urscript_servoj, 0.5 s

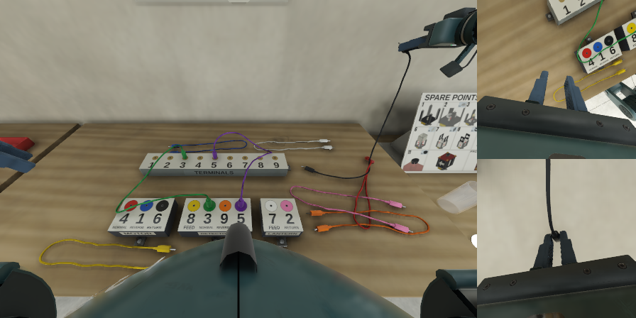R joints 114 60 -103 56 113 -40 162, 682 -507 328, 90 13 -42, -13 99 2, 14. L joints 129 100 -98 118 106 -102 -18, 322 419 211, 25 -22 -94, -66 -75 0, 30. Torso joints 354. Base. Head 0 46. Camera 110 0 433, 70 0 -72, 0 -100 0
servoj([1.9963, 1.0535, -1.8030, 0.9843, 1.9790, -0.7018, 2.8291]) # right
rq_move(224) # right
servoj([2.2512, 1.7531, -1.7042, 2.0631, 1.8523, -1.7814, -0.3184]) # left
rq_move(187) # left
set_torso([0.354])
set_base([0.000, 0.000, 0.0000])
set_head([-0.0001, 0.7980])

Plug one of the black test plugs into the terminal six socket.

servoj([2.0720, 1.0674, -1.6855, 0.9256, 2.1797, -0.8820, 2.5643]) # right
rq_move(255) # right
servoj([2.2532, 1.7510, -1.7013, 2.0613, 1.8547, -1.7853, -0.3168]) # left
set_torso([0.352])
set_head([0.0022, 0.7969])
